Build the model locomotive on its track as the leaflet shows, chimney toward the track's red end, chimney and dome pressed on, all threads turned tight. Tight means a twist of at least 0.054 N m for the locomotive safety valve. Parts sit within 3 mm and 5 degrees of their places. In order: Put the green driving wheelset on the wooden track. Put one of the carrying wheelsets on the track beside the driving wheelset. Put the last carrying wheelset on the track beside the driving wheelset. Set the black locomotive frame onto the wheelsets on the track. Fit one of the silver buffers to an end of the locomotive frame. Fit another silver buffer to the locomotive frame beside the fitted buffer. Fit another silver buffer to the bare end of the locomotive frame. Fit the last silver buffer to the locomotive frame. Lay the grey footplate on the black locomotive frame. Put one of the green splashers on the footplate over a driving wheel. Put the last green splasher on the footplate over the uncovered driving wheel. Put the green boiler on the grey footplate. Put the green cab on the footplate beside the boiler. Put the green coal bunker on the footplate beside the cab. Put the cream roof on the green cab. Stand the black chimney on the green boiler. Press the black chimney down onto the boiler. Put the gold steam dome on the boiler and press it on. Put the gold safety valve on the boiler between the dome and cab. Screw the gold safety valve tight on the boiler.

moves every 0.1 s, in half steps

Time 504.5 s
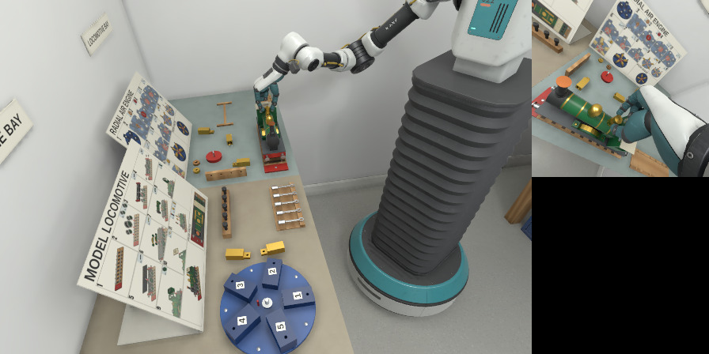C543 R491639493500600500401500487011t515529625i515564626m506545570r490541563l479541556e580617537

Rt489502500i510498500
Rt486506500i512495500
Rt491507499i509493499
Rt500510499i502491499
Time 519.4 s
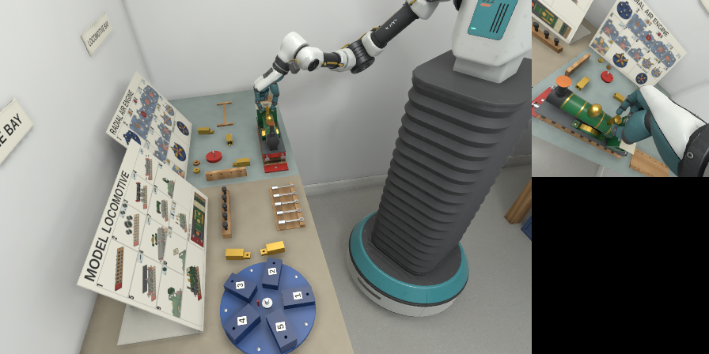C543 R491639493500600500401500487011t513528624i519564625m507545570r490540563l478541557e580617537

Rt487506500i512494500
Rt491507500i508493500
Rt499509500i501491499
Rt507511499i495489497
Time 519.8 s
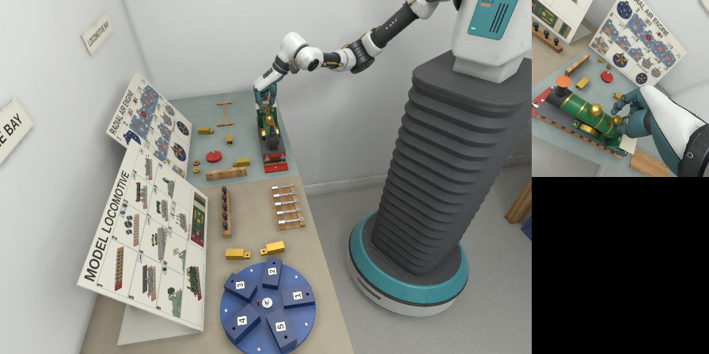C543 R491639493500600500401500488000t503536625i528555625m507545570r490540563l478541557e580617537

Rt510512498i493487496
Rt511507499i495492497
hold
Rt511507498i496492496
Rt512508497i495492496
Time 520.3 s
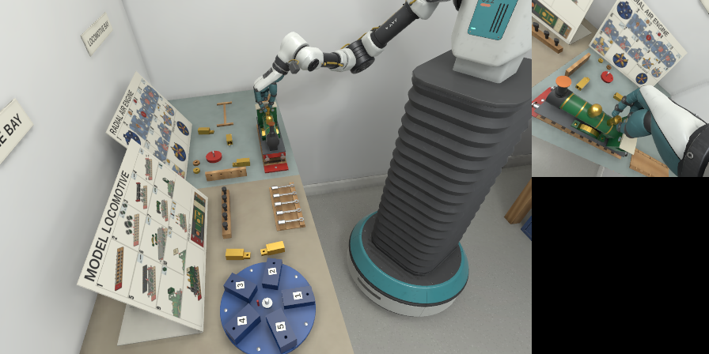C543 R491639493500600500401500487000t505537624i525555625m507545570r490540563l478541557e580617537

Rt513508497i495492496
Rt514509497i495492496
Ri496491496
Rt515511497
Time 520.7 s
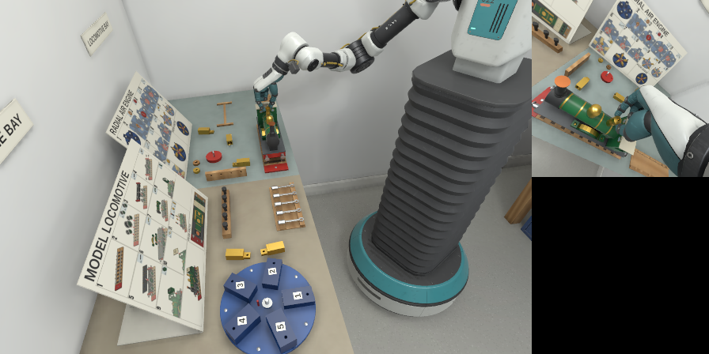C543 R491639493500600501401500487001t507534624i518557625m507545570r490540563l478541557e580617537

hold
Rt509509498i500492498
Rt508501499i499500499
Rt507494500i498507500
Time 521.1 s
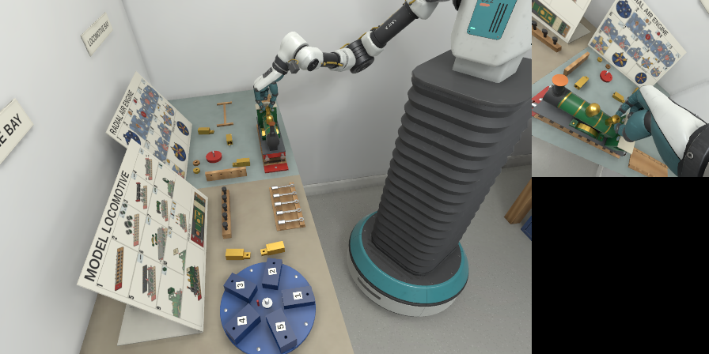C543 R491639494500600501401500488003t510533624i516559625m507545570r490540563l478541557e580617537

Rt507493500i498507500
Rt504495501
Rt500498501i500502501
hold
